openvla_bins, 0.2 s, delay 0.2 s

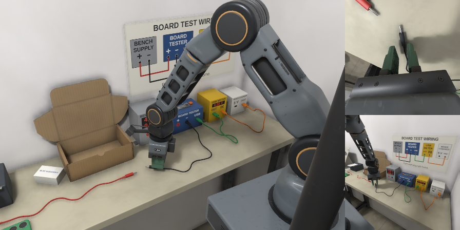R -45 152 895, -8 85 52, 13 -51 85, 21. Base. Camera 623, 0 -86 -51

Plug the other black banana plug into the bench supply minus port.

129 134 132 128 129 129 56 128 128 128
